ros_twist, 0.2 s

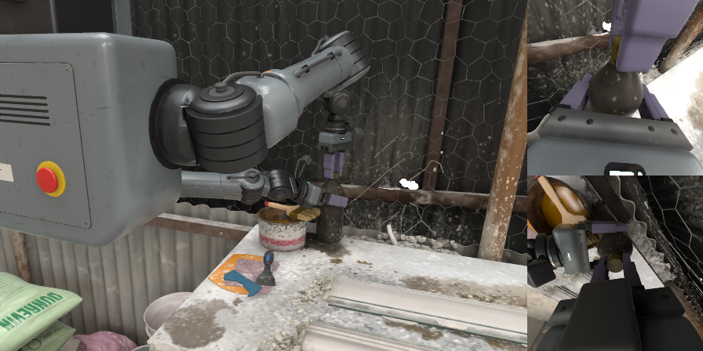R 640 -304 213, 0 0 -100, 88 -47 0, 29. L 647 -310 135, 70 -64 -31, -68 -74 0, 79. Base. Camera -427 -467 498, 91 32 -27, 34 -94 2

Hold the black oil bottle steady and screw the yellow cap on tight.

right_twist: {linear: {x: 0.000, y: -0.003, z: -0.001}, angular: {x: -0.01, y: 0.00, z: -1.96}}
right_gripper: {position: 0.019}
left_twist: {linear: {x: 0.000, y: 0.000, z: 0.000}, angular: {x: 0.00, y: 0.00, z: 0.00}}
left_gripper: {position: 0.073}
cmd_vel: {linear: {x: 0.000, y: 0.000}, angular: {z: 0.00}}
